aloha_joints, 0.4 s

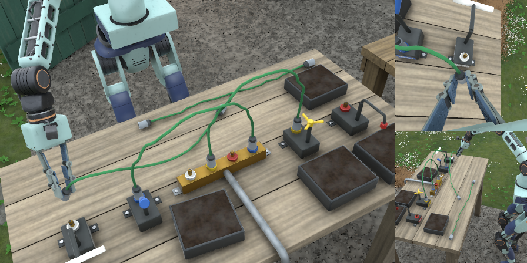R joints 43 56 12 62 0 37 -62, 673 -412 112, 44 -12 -89, 34 -90 29, 23. Torso joints 361. Base. Camera 1409 -306 900, -66 25 -71, 43 90 -9
[0.742, 0.978, 0.218, 1.082, 0.001, 0.649, -1.077, 0.16, 0.361, 0.000, 0.000, 0.000]

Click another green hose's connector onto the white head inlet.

[0.808, 1.047, 0.306, 1.011, 0.140, 0.581, -0.999, 0.01, 0.361, 0.000, 0.000, 0.000]
